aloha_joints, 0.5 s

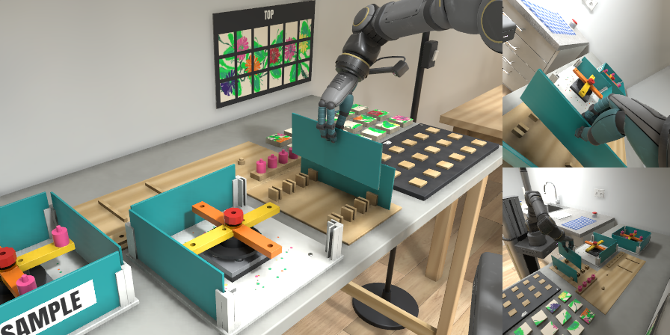R joints 28 29 -13 79 42 86 -114, 460 -182 141, 0 0 -100, 42 91 0, 0, tips 13 34 104, 20 46 105, 7 45 105. Torso joints 525. Base. Camera 236 645 478, 39 -81 -43, -90 -43 0
[0.491, 0.514, -0.234, 1.372, 0.736, 1.498, -1.985, 0.00, 0.013, 0.034, 0.104, 0.020, 0.046, 0.105, 0.007, 0.045, 0.105, 0.525, 0.000, 0.000, 0.000]

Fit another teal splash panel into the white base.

[0.192, -0.144, -0.098, 2.044, 0.557, 0.770, -0.997, 0.00, 0.015, 0.049, 0.098, 0.018, 0.039, 0.102, 0.005, 0.037, 0.102, 0.525, 0.000, 0.000, 0.000]
